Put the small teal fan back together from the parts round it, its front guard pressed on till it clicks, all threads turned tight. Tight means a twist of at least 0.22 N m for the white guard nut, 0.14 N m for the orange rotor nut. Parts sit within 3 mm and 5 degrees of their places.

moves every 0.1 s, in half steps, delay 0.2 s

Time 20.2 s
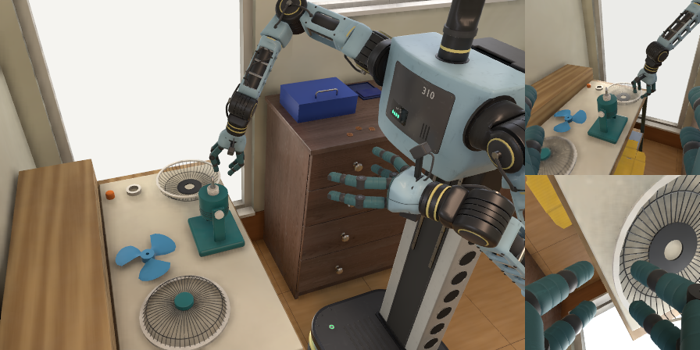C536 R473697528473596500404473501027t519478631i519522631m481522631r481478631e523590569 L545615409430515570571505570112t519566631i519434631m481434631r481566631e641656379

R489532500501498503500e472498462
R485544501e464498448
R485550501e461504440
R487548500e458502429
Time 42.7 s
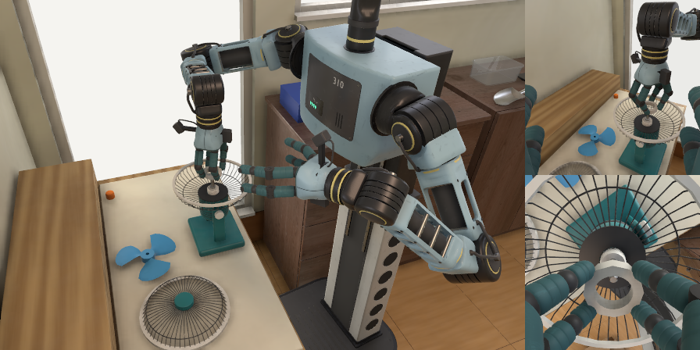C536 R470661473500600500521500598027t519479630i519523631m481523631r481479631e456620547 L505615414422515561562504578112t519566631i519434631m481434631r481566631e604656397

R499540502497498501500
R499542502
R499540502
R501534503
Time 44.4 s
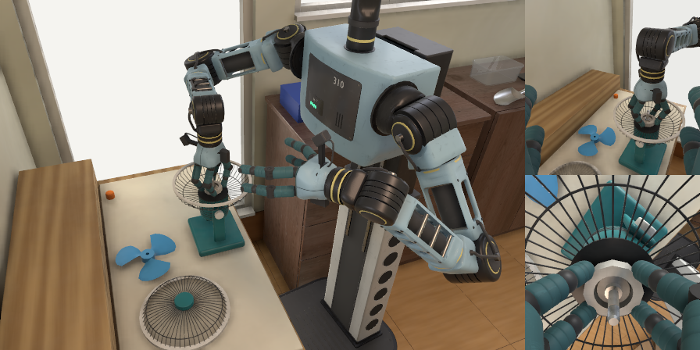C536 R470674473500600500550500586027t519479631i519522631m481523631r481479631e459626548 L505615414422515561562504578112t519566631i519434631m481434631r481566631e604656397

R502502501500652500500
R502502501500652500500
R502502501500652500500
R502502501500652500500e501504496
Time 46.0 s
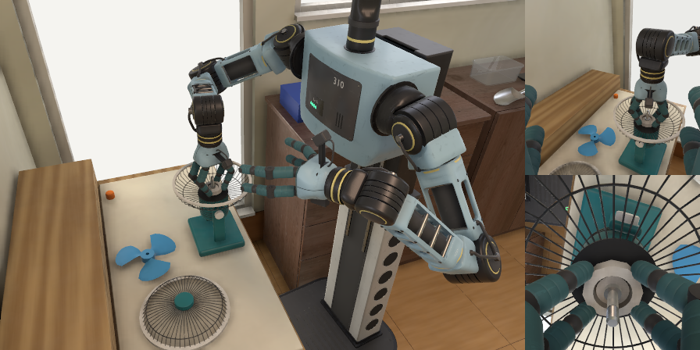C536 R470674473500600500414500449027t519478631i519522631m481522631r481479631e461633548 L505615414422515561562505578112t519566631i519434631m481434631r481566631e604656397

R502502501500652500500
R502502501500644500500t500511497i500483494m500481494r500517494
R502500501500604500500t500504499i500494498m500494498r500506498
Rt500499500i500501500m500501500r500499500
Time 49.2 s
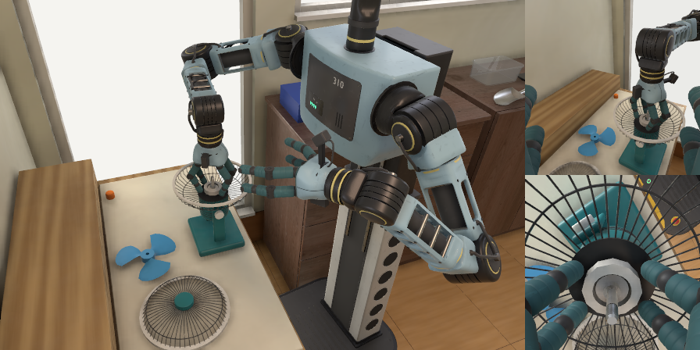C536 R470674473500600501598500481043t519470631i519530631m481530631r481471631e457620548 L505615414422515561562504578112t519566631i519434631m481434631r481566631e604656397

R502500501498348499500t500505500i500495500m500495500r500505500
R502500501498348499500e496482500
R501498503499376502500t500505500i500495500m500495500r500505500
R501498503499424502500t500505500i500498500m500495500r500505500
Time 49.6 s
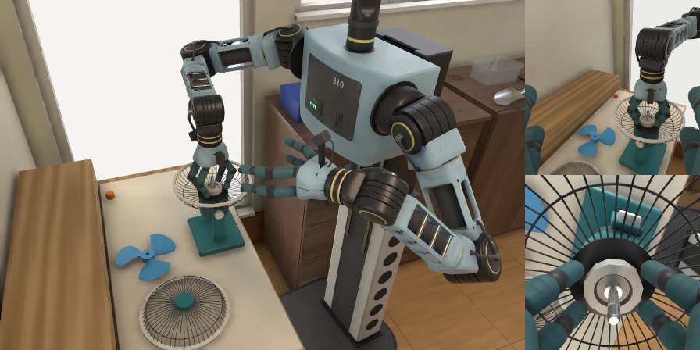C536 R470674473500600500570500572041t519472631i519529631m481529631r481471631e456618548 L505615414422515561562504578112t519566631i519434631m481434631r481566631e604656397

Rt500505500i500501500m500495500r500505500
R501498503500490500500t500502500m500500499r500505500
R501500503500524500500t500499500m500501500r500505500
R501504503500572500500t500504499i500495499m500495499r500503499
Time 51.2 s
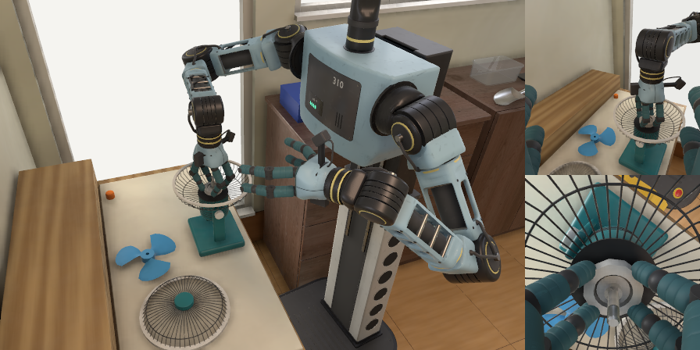C536 R470674473500600500577500436025t519480630i519522630m481520630r481482630e457622548 L505615414422515561562504578112t519566631i519434631m481434631r481566631e604656397

R504500500500648500500e504514500
R504500500500648500500
R503500499500648500500
R503500499500648500500
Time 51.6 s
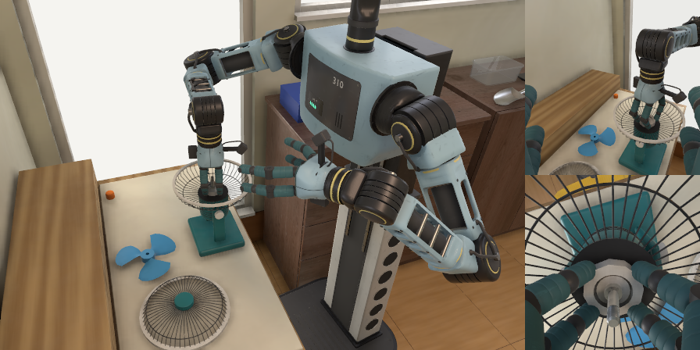C536 R470674473500600500511500401025t519480630i519522630m481520630r481482630e458626549 L505615414422515561562505578112t519566631i519434631m481434631r481566631e604656397

R503500499500648500500
R503500499500648500500
R501500498500648500500e507518498
R501500498499648502500
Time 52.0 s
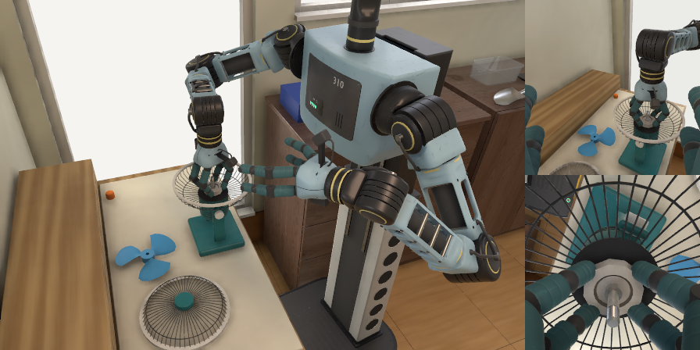C536 R470674474500600500424501435025t519480630i519522630m481520630r481482630e460629548 L505615414422515561562505578112t519566631i519434631m481434631r481566631e604656397

R501500498499622502500t500507498i500490497m500489497r500510497
R501496498499576502500t500501500i500501500m500501500r500501500
R501496498500534500500t500498500i500502500m500502500r500498500
Rt500496500i500504500m500504500r500496500
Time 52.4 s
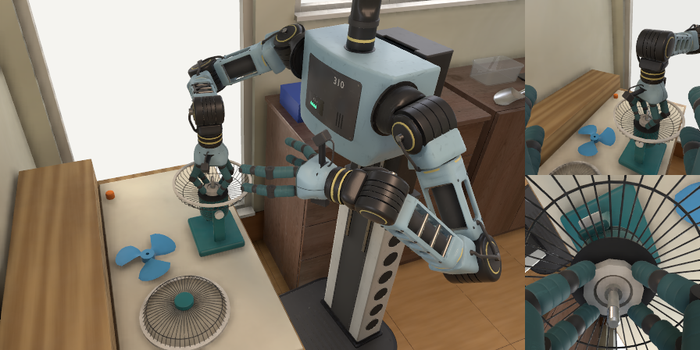C536 R470674474500600500401500513026t519480630i519522630m481520631r481482630e461632548 L505615414422515561562505578112t519566631i519434631m481434631r481566631e604656397

Rt500493500i500507500m500507500r500491500
Rt499492500i500508500m500508500r500490500
Rt499495500i500503500r500492500
Rm500503500r500497500
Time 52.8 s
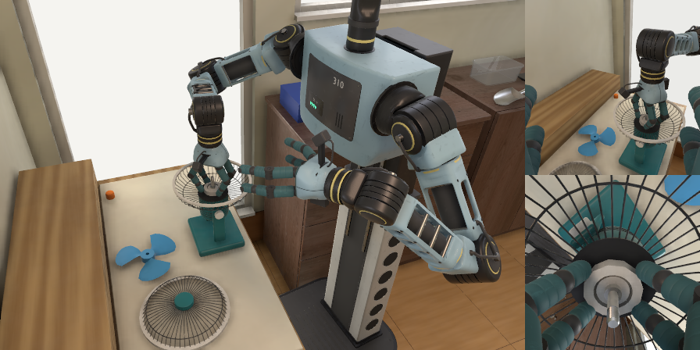C536 R470674473500600500404500528035t519475631i519527630m481525631r481476631e461633548 L505615414422515561562504578112t519566631i519434631m481434631r481566631e604656397

R501498503500492500500
R501498503498452499500
R499498502498406499500
R500500500498370499500
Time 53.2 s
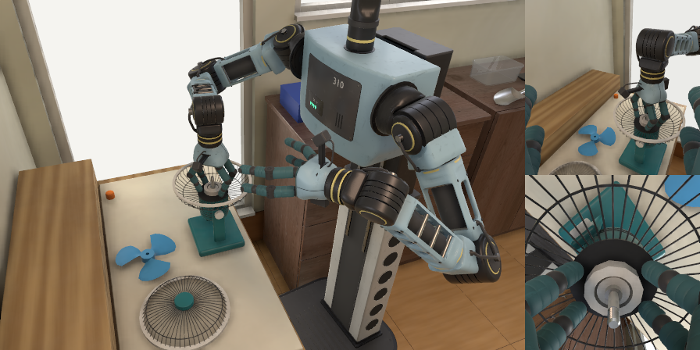C536 R470674473500600500404500527043t518470631i519530630m481530631r481470631e461633548 L505615414422515561562504578112t519566631i519434631m481434631r481566631e604656397

R502500501500356500500
R502500501500352500500e489474500
R501498503499352502500
R501498503498352499500
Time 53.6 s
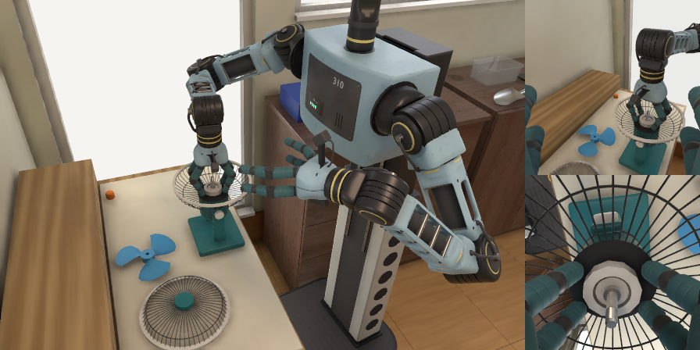C536 R470674473501600500403501475043t518470631i519530630m481530631r481470631e460630548 L505615414422515561562504578112t519566631i519434631m481434631r481566631e604656397

R501498503498352499500
R501500503500352500500
R502500501500352500500
R502500501500352500500
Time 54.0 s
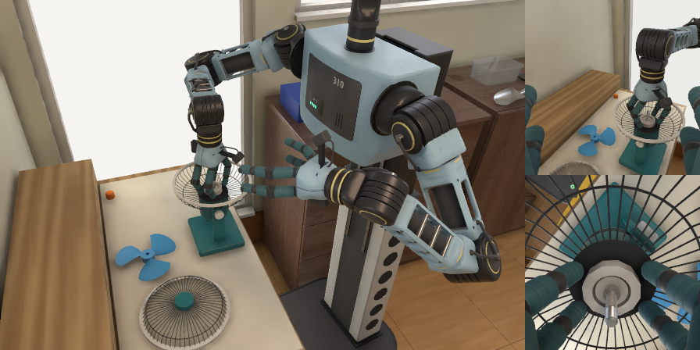C536 R470674473501600500467500406043t518470631i519530630m481530631r481470631e459626549 L505615414422515561562504578112t519566631i519434631m481434631r481566631e604656397

R502498501500352500500
R501498503500352500500e492478499
R501498503500352500500
R501500503500352500500
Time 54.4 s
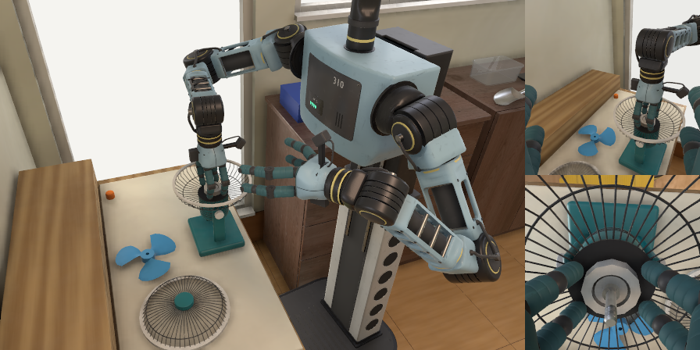C536 R470674473501600500551500414043t518470631i519530630m481530631r481470631e458624548 L505615414422515561562504578112t519566631i519434631m481434631r481566631e604656397

R502500501500352500500
R502500501500352500500
R502498501500352500500
R501498503500352500500
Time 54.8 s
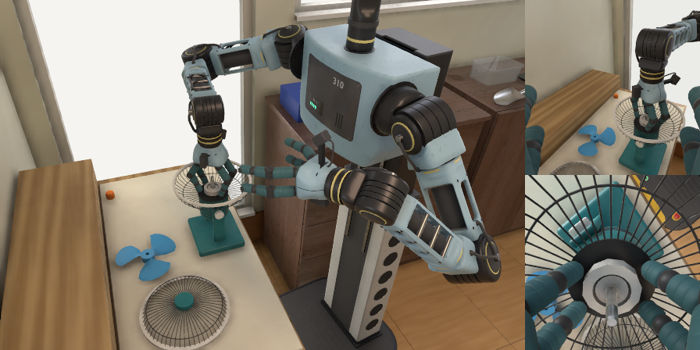C536 R470674473500600501599500483043t518470631i519530630m481530631r481470631e457621548 L505615414422515561562504578112t519566631i519434631m481434631r481566631e604656397

R501498503498352499500t500505500i500496500m500495500r500505500e496480499
R501500503498352499500
R501500503498360499500i500496500m500495500
R501500503499400502500t500504500i500496500m500495500r500504500
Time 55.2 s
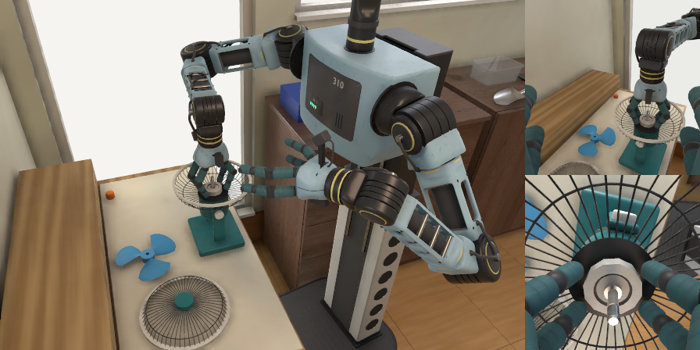C536 R470674473500600501576499565041t518471631i519529630m481529631r481471631e456619548 L505615414422515561562504578112t519566631i519434631m481434631r481566631e604656397

R502498501499446502500t500504500i500496500m500495500r500504500
Rt500504500i500496500m500495500r500504500
R502498501500504500500t500499500i500496500m500501500r500504500
R500502500500548500500i500501500m500501500r500504500
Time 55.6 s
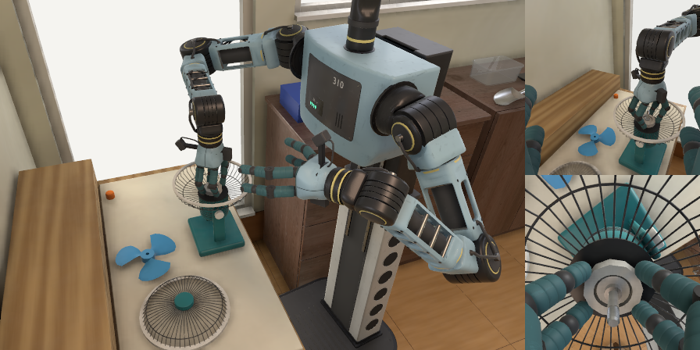C536 R470674473500600500522500598031t518477631i519524630m481523631r481476631e456617548 L505615414422515561562504578112t519566631i519434631m481434631r481566631e604656397

R500504500500594500500t500501500i500501500m500499500r500499500
R502504501500630500500t500507499i500492498m500489497r500508498
R501502503500644500500t500512497i500482495m500480494r500516495
R501502503500648500500t500515494i500476491m500476490r500522491e503510499
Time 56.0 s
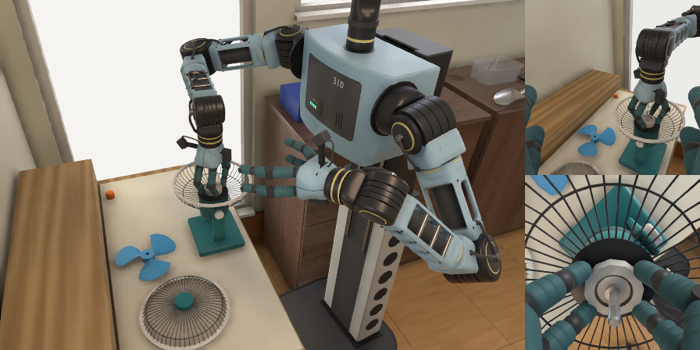C536 R470674473500600500542500591031t518477631i519524631m481524631r481479631e456617548 L505615414422515561562504578112t519566631i519434631m481434631r481566631e604656397

R502500501500648500500t500514495i500478492m500478491
R502500501500648500500
R502500501500648500500
R502500501500648500500
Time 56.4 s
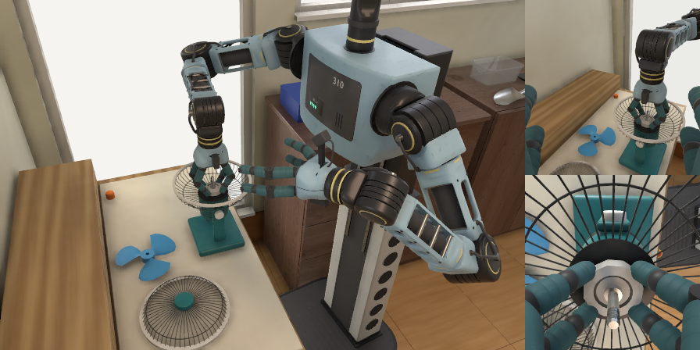C536 R470674473500600501596500528025t519480630i519521630m481520631r481481630e456620548 L505615414422515561562504578112t519566631i519434631m481434631r481566631e604656397

R502500501500648500500
R502500501500648500500
R502500501500648500500e504514500
R502500501500648500500
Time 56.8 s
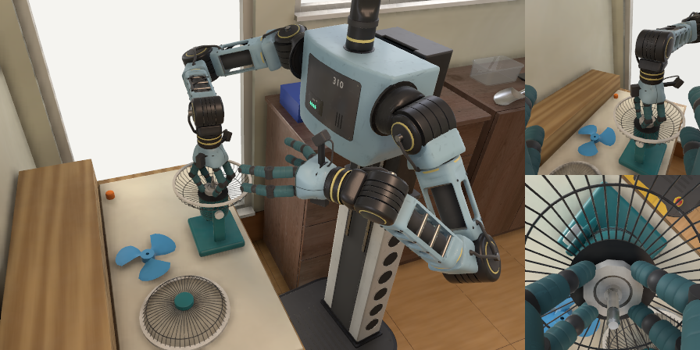C536 R470675473500600500584500445025t519480630i519521630m481520631r481481630e457623548 L505615414422515561562505578112t519566631i519434631m481434631r481566631e604656397

R502500501500648500500
R503500499500648500500
R503500499500648500500
R503500499500650500500
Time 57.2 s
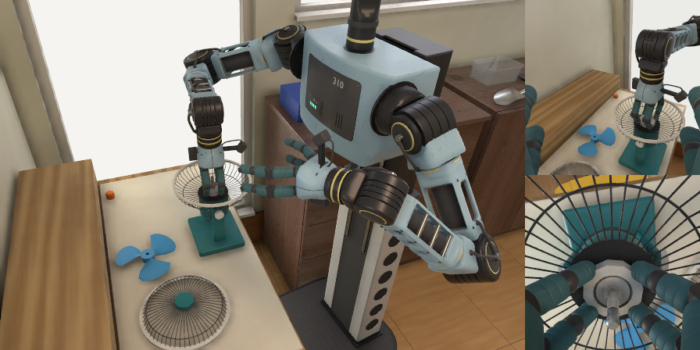C536 R470675473501600500512500401025t519480630i519521630m481520630r481481630e458625549 L505615414422515561562505578112t519566631i519434631m481434631r481566631e604656397

R503500499500650500500e507516498
R503500499500648500500
R503500499500648500500
R503500499499648502500
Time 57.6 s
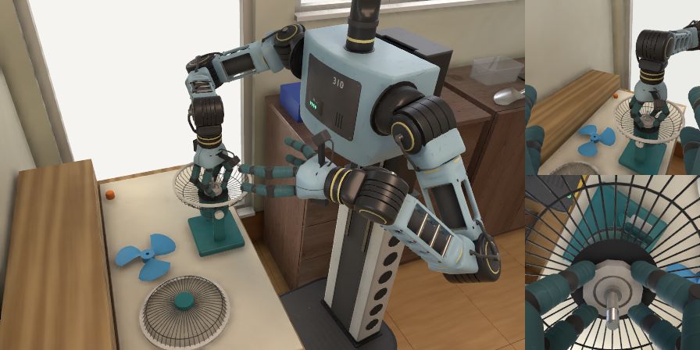C536 R470675473501600500431500427025t519480630i519521630m481520630r481481630e460629549 L505615414422515561562505578112t519566631i519434631m481434631r481566631e604656397

R501500498500640500500t499510497i500484495m500484495r500516494
R501496498500600500500t500503499i500495498m500495498r500505498
R501494498500554500500t500499500i500501500m500501500r500499500
Rt500497500i500503500m500503500r500497500
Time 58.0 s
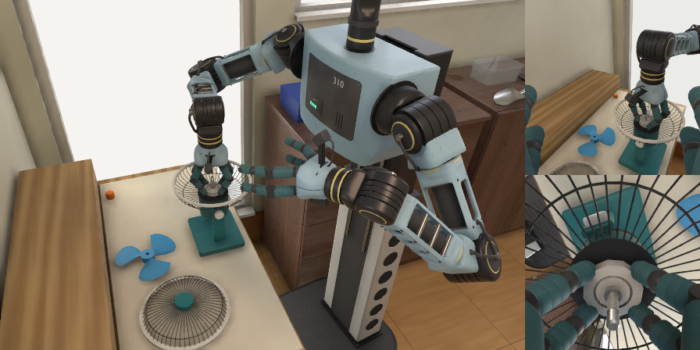C536 R470675473500600500400500504025t519480630i519521630m481520631r481481630e461632548 L505615414422515561562505578112t519566631i519434631m481434631r481566631e604656397

Rt500496500i500505500m500504500r500496500
Rt500493500i500508500m500508500r500492500
R502498501i500505500m500508500r500492500
Rm500505500
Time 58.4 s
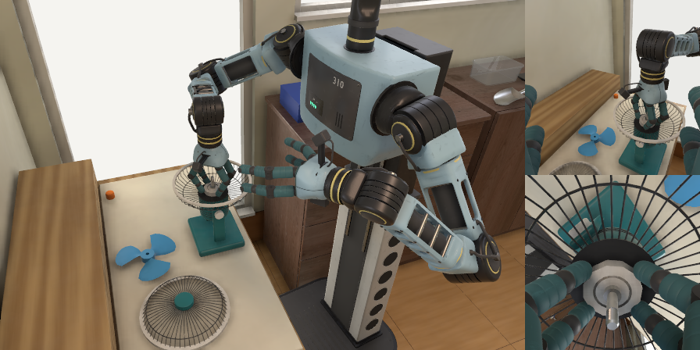C536 R470674473500600500404500528032t519476631i519524631m481523631r481477631e462634548 L505615414422515561562504578112t519566631i519434631m481434631r481566631e604656397

Rm500502500r500498500
hold
hold
R501500503
hold
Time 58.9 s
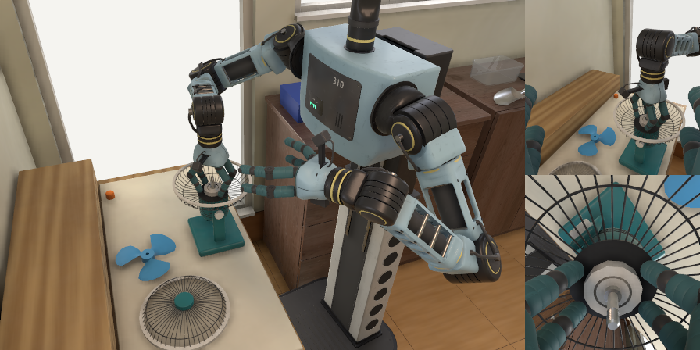C536 R470674473500600500404500528042t519471631i519529631m481530631r481470631e462634548 L505615414422515561562504578112t519566631i519434631m481434631r481566631e604656397

hold
R501500503500452500500
R501500503500404500500
R501500503499366502500e488474504
R502498501499356502500
R502498501500352500500
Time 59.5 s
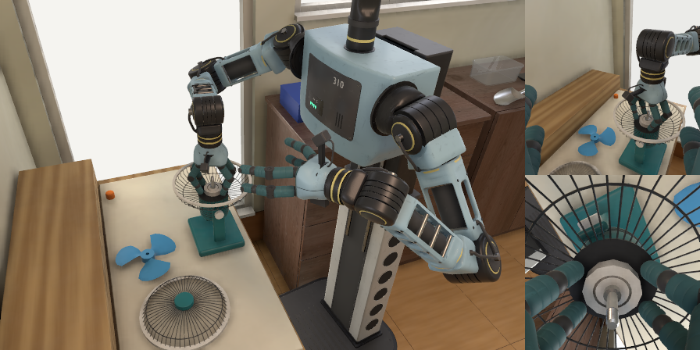C536 R470674473500600500400500496042t519471631i519529631m481530631r481470631e461633548 L505615414422515561562504578112t519566631i519434631m481434631r481566631e604656397

R501498503500352500500
R501500503500352500500
R501500503500352500500
R502498501500352500500
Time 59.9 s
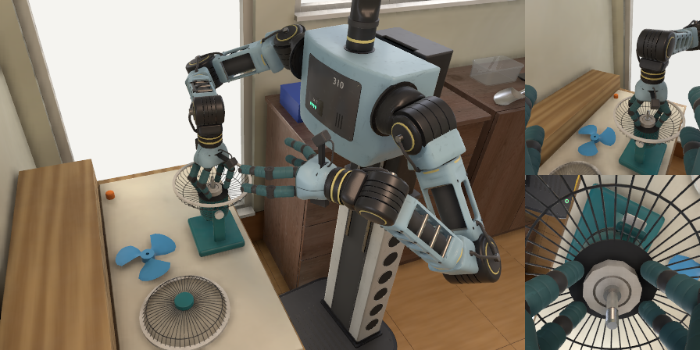C536 R470674473500600500439500421042t519471631i519529631m481530631r481470631e459629549 L505615414422515561562504578112t519566631i519434631m481434631r481566631e604656397

R502498501500352500500e492476499
R502498501500352500500
R501500503500352500500
R501500503500352500500
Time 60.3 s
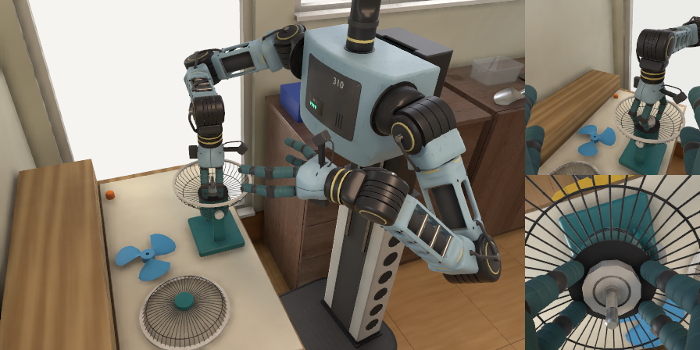C536 R470674473500600500521500402042t519471631i519529631m481530631r481470631e458626549 L505615414422515561562505578112t519566631i519434631m481434631r481566631e604656397

R501500503500352500500
R502498501500352500500
R502498501500352500500
R502498501500352500500
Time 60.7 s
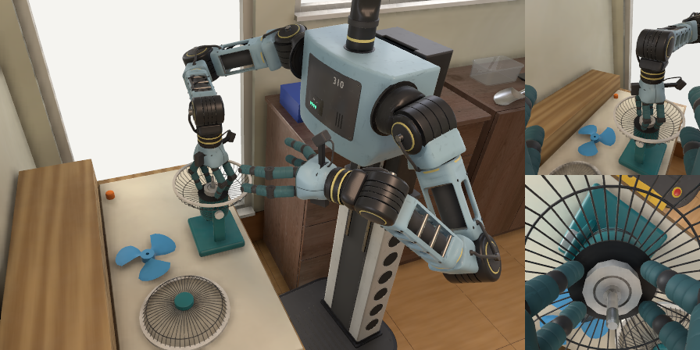C536 R470674473500600500588500453042t519471631i519529631m481530631r481470631e457622549 L505615414422515561562504578112t519566631i519434631m481434631r481566631e604656397

R501500503500352500500e494480498
R501500503499352502500
R499498502499352502500t500504500i500496500m500495500r500504500
R502498501500352500500
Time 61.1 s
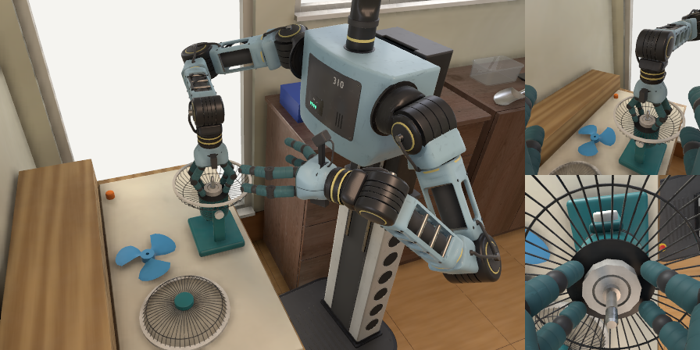C536 R470674473501600501596499527042t519471631i519529631m481530631r481470631e457620548 L505615414422515561562504578112t519566631i519434631m481434631r481566631e604656397

R502498501500360500500t500504500r500504500
R502500501500400500500t500504500i500496500m500495500r500504500
Rt500504500i500496500m500495500r500504500
R501500503500482500500t500504500i500496500m500495500r500504500
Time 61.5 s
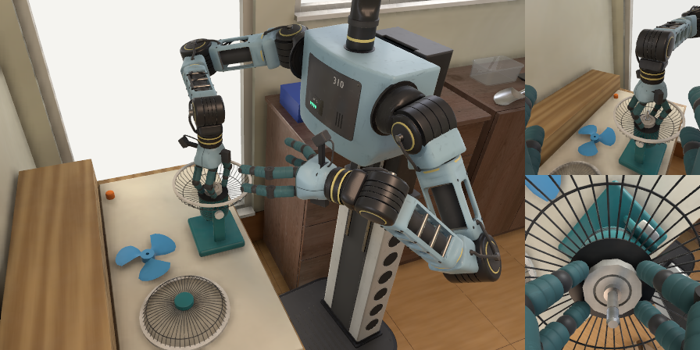C536 R470674473500600501534499594035t519475631i519526631m481526631r481474631e456617548 L505615414422515561562504578112t519566631i519434631m481434631r481566631e604656397

R501500503500504500500t500504500i500496500m500501500r500504500
R501502503500546500500t500499500i500501500m500501500r500504500
R501504503500592500500t499500500i500499500m500499500r500501500
R501504503500624500500t500506498i500491498m500489497r500508498e502508501
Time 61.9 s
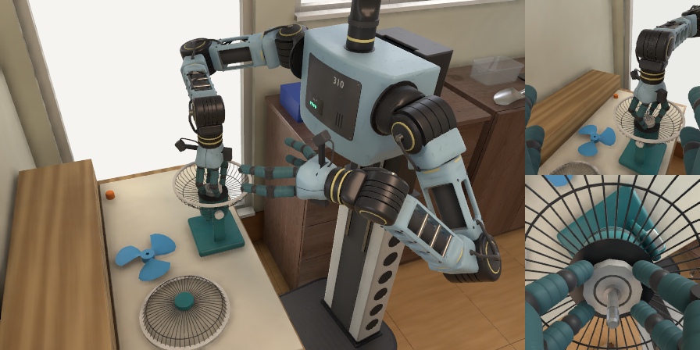C536 R470674473500600501523499597028t519478631i519523631m481523631r481478631e456617548 L505615414422515561562504578112t519566631i519434631m481434631r481566631e604656397

R501502503500638500500t500512496i500482494m500481494r500515495
R501502503500642500500t500515495i500477491m500477491r500521492
R501502503500644500500r500521492
R501500503500644500500i500480492m500480492
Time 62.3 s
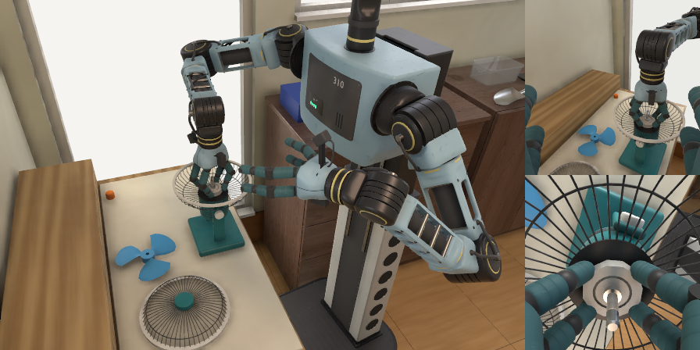C536 R470675473500600500580500560025t519479630i519521630m481520631r481479630e456618548 L505615414422515561562504578112t519566631i519434631m481434631r481566631e604656397

R501500503500644500500
R501500503500642500500
R501500503500642500500
R501500503500642500500e503510497
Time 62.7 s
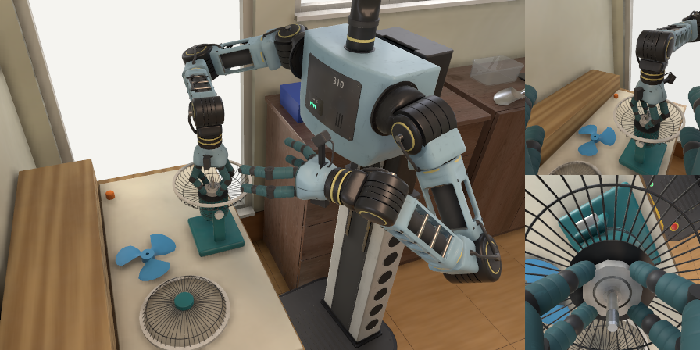C536 R470675473500600500600500490024t519480630i519521630m481520630r481480630e457621549 L505615414422515561562504578112t519566631i519434631m481434631r481566631e604656397

R501500503500644500500
R501500503500644500500
R502500501500644500500
R502500501500642500500
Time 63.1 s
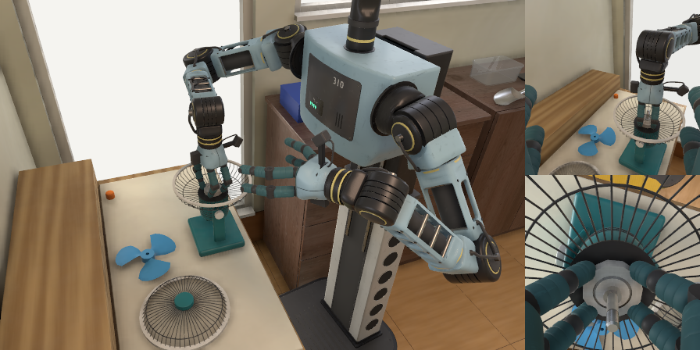C536 R470675473500600500551500414024t519480630i519521630m481520630r481480630e458624549 L505615414422515561562504578112t519566631i519434631m481434631r481566631e604656397

R502500501500642500500
R502500501500642500500
R502500501500644500500e506516500
R502500501500644500500
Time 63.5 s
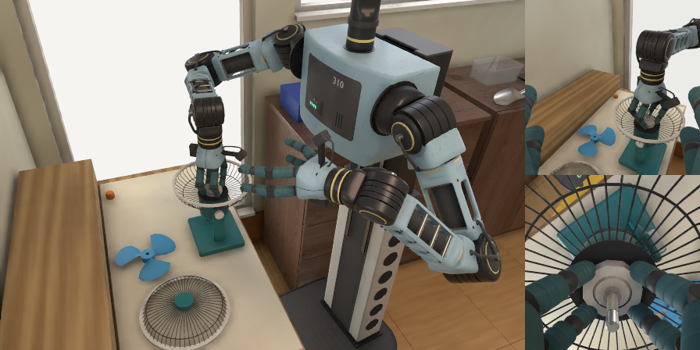C536 R470675473500600500470500405024t519480630i519521630m481520630r481480630e459627549 L505615414422515561562505578112t519566631i519434631m481434631r481566631e604656397

R502500501500644500500
R502500501500642500500
R502500501500642500500
R502500501499642502500
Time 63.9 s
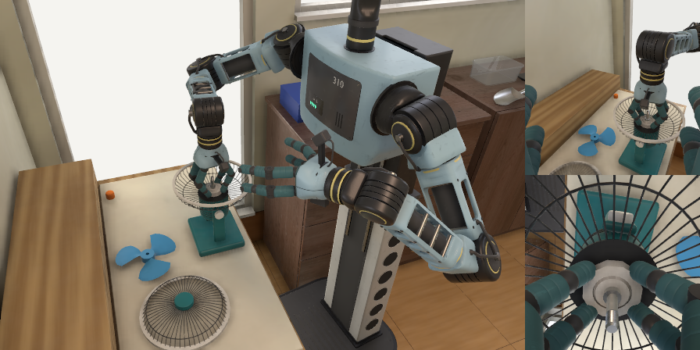C536 R470675473500600500413500450024t519480630i519520630m481520630r481480630e460630548 L505615414422515561562505578112t519566631i519434631m481434631r481566631e604656397

R502500501499636502500e509520499
R502500501499598502500
Rt499512496i500482493m500482493r500518493
R502500501500520500500t500513496i500480492m500479492r500520492
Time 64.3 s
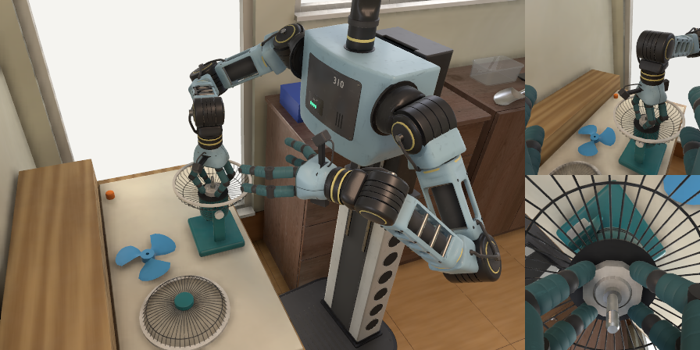C536 R470675473500600500407500538024t519480630i519520630m481520630r481480630e462634548 L505615414422515561562504578112t519566631i519434631m481434631r481566631e604656397

hold
hold
hold
R502500501500528500500
R502500501500550500500
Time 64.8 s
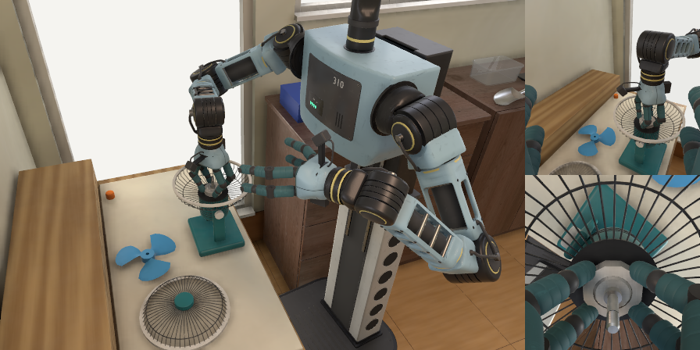C536 R470675473500600500413500550024t519480630i519520630m481520631r481481630e462635548 L505615414422515561562505578112t519566631i519434631m481434631r481566631e604656397

R502500501500550500500
hold
hold
hold
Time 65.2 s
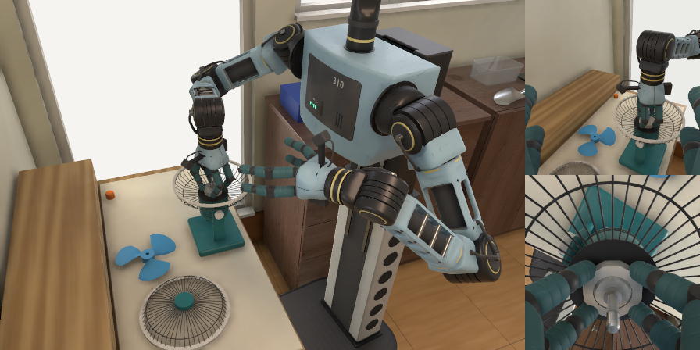C536 R470675473500600500424500565024t519480630i519520630m481520631r481481630e463636548 L505615414422515561562504578112t519566631i519434631m481434631r481566631e604656397

hold
R502498501500504500500t499510497i500485495m500483494r500515495
R502494501500500500500t500503499i500495498m500494498r500505498
Rt500499500i500501500m500501500r500499500
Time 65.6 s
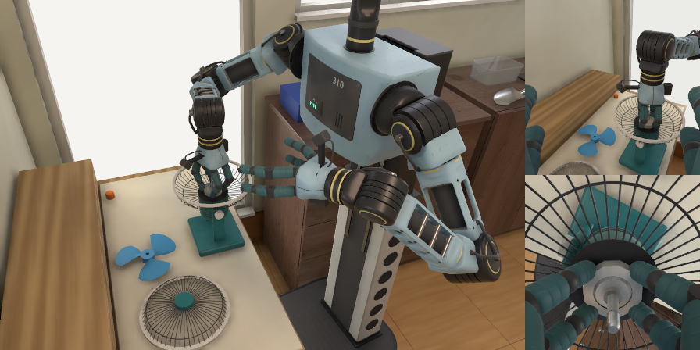C536 R470675473500600500426500567024t519480630i519520630m481520631r481481630e463636548 L505615414422515561562504578112t519566631i519434631m481434631r481566631e604656397

Rt500497500i500503500m500503500r500497500
Rt500495500i500505500m500505500r500495500
R501496503t500491500i500509500m500509500r500491500
Ri500509500r500490500
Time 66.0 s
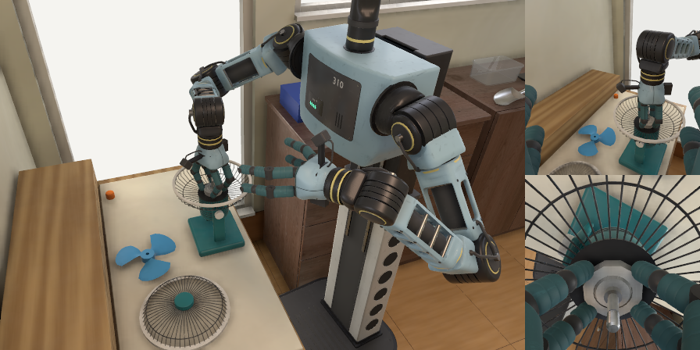C536 R470675473500600500425500566027t519479630i519522630m481522631r481479630e463636547 L505615414422515561562504578112t519566631i519434631m481434631r481566631e604656397

Ri500506500m500504500r500493500
Ri500501500r500498500
R501490503500494500500t499500501i500499501e494490500
R502478501500488500500e487478500
